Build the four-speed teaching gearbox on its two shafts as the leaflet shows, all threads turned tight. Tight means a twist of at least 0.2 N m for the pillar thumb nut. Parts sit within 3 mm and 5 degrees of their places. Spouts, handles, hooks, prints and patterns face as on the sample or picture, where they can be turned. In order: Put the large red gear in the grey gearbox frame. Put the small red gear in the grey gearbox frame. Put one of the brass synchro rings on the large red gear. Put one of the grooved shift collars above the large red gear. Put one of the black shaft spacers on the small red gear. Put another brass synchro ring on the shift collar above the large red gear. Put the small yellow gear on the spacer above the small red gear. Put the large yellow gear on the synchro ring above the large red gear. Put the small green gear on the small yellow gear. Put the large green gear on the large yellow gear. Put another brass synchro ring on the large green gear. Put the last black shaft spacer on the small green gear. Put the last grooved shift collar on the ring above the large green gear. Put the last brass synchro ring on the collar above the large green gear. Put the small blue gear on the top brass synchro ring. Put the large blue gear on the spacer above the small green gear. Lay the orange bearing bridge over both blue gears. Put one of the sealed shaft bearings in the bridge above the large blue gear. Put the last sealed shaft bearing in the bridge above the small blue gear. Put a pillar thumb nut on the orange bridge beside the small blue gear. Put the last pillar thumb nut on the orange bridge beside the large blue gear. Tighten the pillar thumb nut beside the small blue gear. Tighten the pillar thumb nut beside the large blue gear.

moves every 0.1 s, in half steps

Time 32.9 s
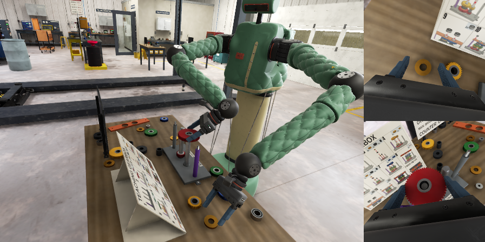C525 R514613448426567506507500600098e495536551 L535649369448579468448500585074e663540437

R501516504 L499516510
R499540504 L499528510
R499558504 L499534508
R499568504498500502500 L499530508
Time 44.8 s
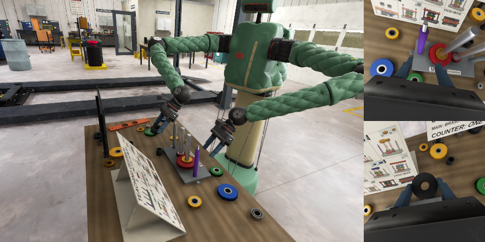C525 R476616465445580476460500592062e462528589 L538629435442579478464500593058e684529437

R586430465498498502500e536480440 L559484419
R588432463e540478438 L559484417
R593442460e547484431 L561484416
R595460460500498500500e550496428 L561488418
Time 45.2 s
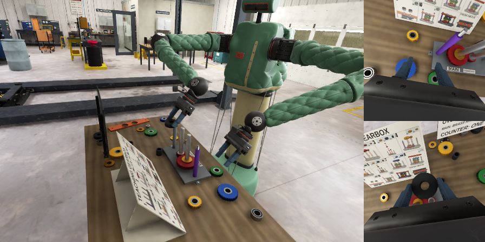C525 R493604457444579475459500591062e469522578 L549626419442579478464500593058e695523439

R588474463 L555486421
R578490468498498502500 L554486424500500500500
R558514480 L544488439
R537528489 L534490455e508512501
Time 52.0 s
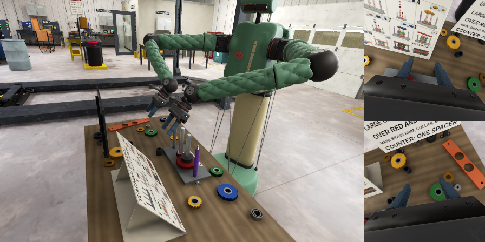C525 R454621518442579480468500595074e447525636 L485612452446579473455500589055e634523441

R438554576 L411518557498494502500e386534537
R440560573500504500500 L412522559498492502500e385538543
R447566566 L413526557e393540546
R456570557500504500500 L417528556500494502500e398542549
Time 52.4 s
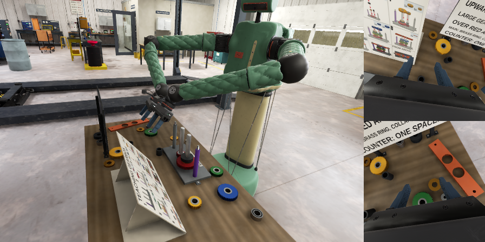C525 R442636533442579481470500595074e446529650 L465618464446579470451500587055e613529448

R468568541 L419534558e397546555
R481558523 L419536558500496500500e400546561
R494544511 L421546556e403552567
R501526504 L427550553500498500500e407556570
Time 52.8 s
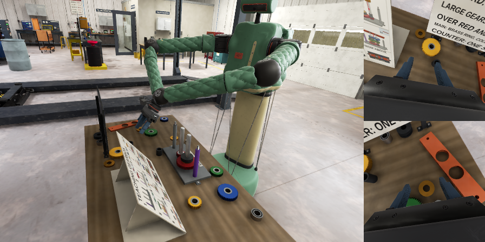C525 R437647538442579482471500596074e446536653 L448627476447579469449500586055e594537460

R504508499 L430554550e408558576
R504500499 L436560546498498500500
L456558531
L475554520500498500500
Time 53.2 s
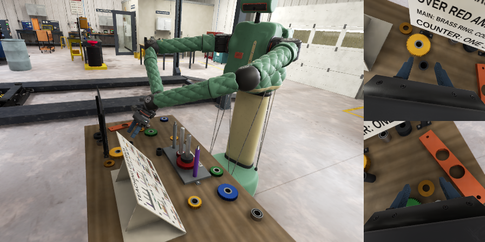C525 R437649538442579482471501596074e446536653 L435640485448579468448501585055e580546473

L491540505
L498526502500500502500
hold
hold
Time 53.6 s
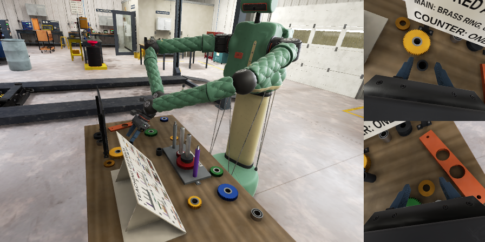C525 R438648538442579482471500596074e446536652 L434645485448579468448500585055e578551476

R502496502
L504498501
hold
hold
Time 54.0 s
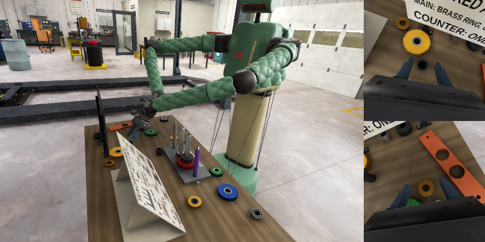C525 R438648538442579482471500596074e446536653 L434645485448579468448500585055e578551476

R504496499 L504496497
R506496497 L507496495
hold
hold
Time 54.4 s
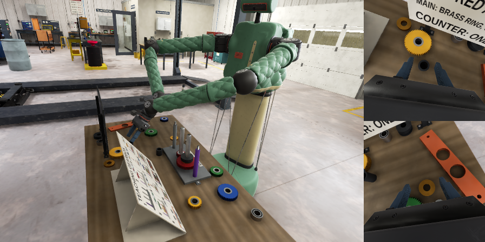C525 R438648538442579482471500596074e446536652 L435645484448579468448500585055e578551475

hold
R504508499500502502500 L502506502
R504522499 L502518500
R504534499 L502532500
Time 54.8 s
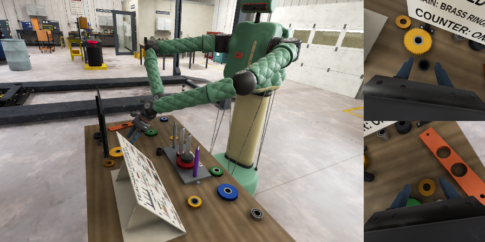C525 R438652538441579483472500596074e447538651 L435648484448579468448500585055e578553476

R502538500 L502536500e480532529
R504530499 L502530502
R502520502 L504518497
R504508501
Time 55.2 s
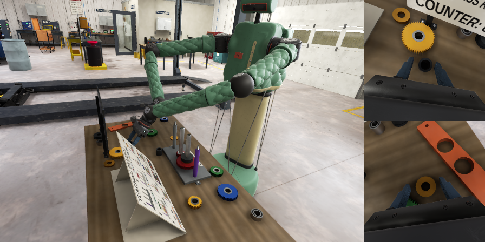C525 R438658538441579483472500596074e447542649 L435655484448579468448500585055e577556478

L504500501
hold
R502496500500500502465 L504498501500500500466
hold
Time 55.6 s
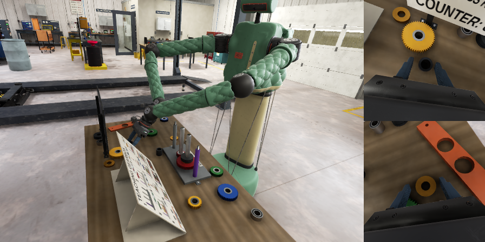C525 R438658537440578483472500596068e447543649 L435655484448579468448500585051e577557478

hold
hold
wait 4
L502484500
L504470499
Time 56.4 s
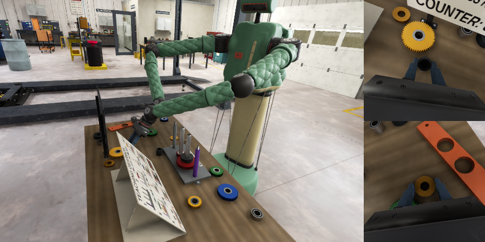C525 R438658537440578483472500596051e447543649 L435655484448579468448500585032e577556478

L512448498500502500500
L524434497500504500500
L545428489500508502500e532460459
L564436485500512502500
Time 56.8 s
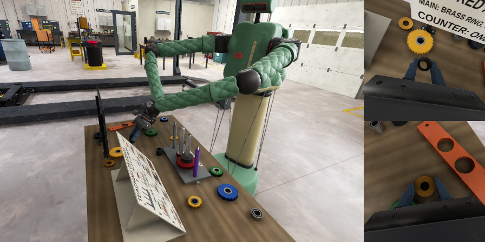C525 R438658537440578483472500596051e447543649 L438644484447579469449500586032e583549471

L580438478500514500500
L586440478502516500500
L588440477502518500500e575458445
L588440477500518500500e572456451
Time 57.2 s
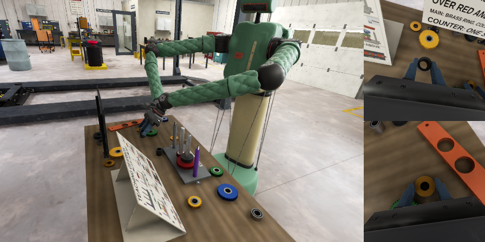C525 R438658537440578483472500596051e447543649 L456630478443579476461500592032e600538456

L588440479500516500500e576454455
L588442479500516500500e579456458
L588442477500514500500e576462465
L588440477502510500500e578462468
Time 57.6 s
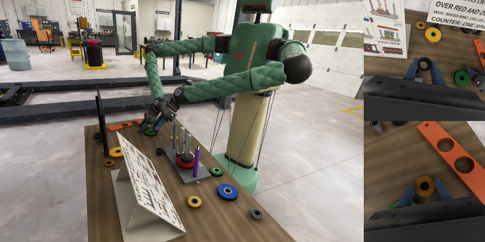C525 R438658537440578483472500596051e447543649 L472620474441578481470500595032e619528446

L589440475502506500500e579458470
L592442477e577464477
L590442477500502500500e576466481
L582446478e571468486
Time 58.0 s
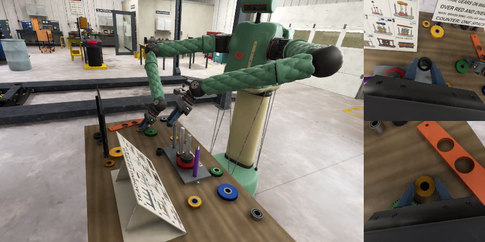C525 R438658537440578483472500596051e447543649 L492606468440578484474500597032e639518440

L570458480
L560468483
L543492488
L531514491
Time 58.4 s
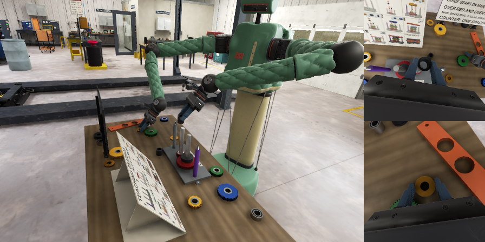C525 R438658537440578483472500596051e447544649 L504600465440578484474500597032e652515437

L518522495
L508518499
L502508502e480506503
Re502500484
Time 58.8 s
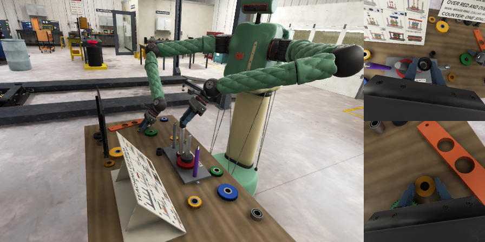C525 R438658537440578483472500596051e447544649 L506605464440579485474499597032e653517437

hold
hold
hold
hold
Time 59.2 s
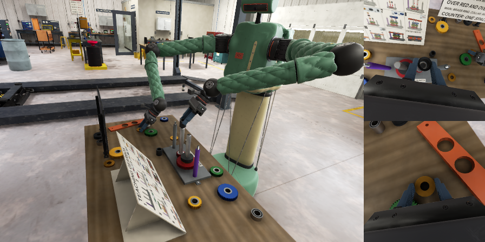C525 R438658537440578483472500596051e447543649 L506605464440579484474499597032e653516437

hold
L502496502
hold
L502496502
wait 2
L502504502
L502510502
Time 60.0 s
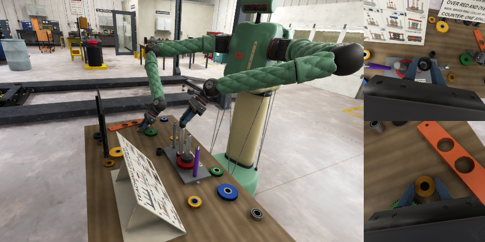C525 R438658537440578483472500596051e447543649 L506605464440579484474499597032e652516437

L504514501
L504516501
L504520501498500498500
L502528502
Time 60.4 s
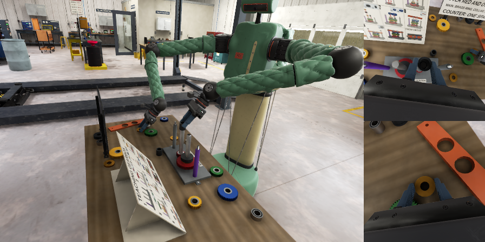C525 R438658537440578483472500596051e447543649 L506609464441579484474500597032e652519437

L502544500
L504562499e480544503
L504574501e473552506
L502580500e477554505
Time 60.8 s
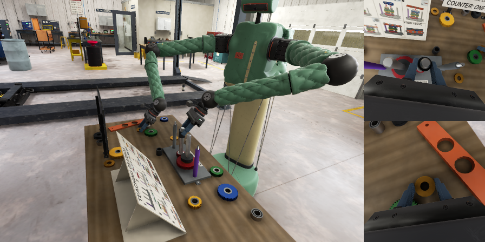C525 R438658537440578483472500596051e447543649 L506622464441579484474501597032e650527438

L504582499e475560508
L502578502e477556507
L502564502e475550510
L502552502e477544509
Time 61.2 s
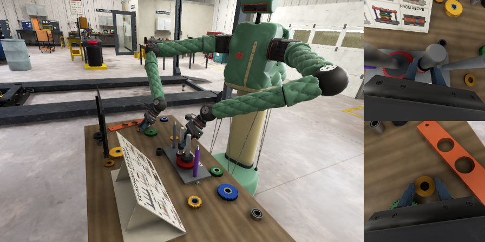C525 R438659537440578483472500596051e447543649 L506639464441579484474501597032e647538439

L504532499e483528507
L504520499
L502506500
L502498502500500500510
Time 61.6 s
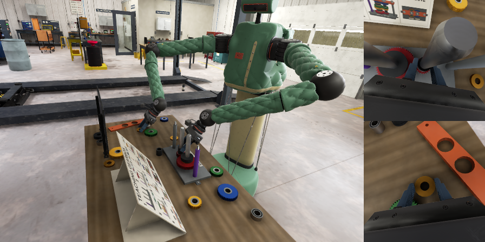C525 R438658537440578483472500596051e447543649 L506644464441579484474501597032e646542439

L502496502500500500507
hold
L504498499
hold
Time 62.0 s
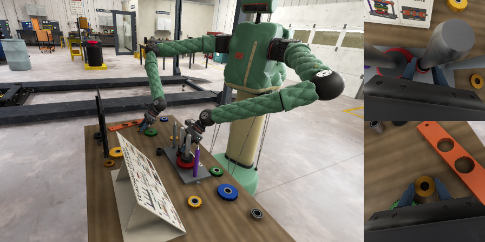C525 R438659537440578483472500596051e447543649 L506644464441579484474501597039e646542439

hold
hold
L502486502
R502494502 L502472502
R502482502 L502446502e493468497
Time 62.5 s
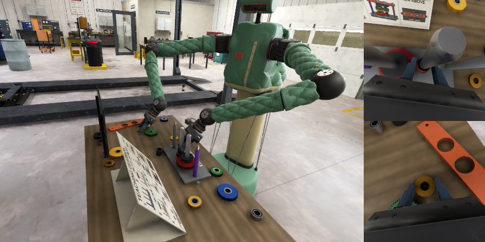C525 R438658537440578483472500596051e447543649 L506642464441579484474501597039e647540439

R504468499 L504426501e495456497
R511442490 L502406502e501440494
R521422481 L502396502e497438496
R537414462e497482482 L502392502e501436496
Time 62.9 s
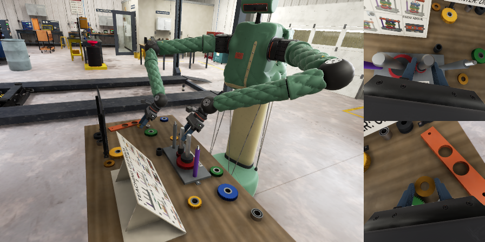C525 R440648535440578483472500596051e447538650 L506624464441579484474501597039e649529438

R551414446e500472447 L504392497e503436495
R560424439502502500500e504472429 L506410489e506448501
R561420431e507472422 L505420479500498500500e504454501
R563430432e509480424 L510448458500496498500e504468501
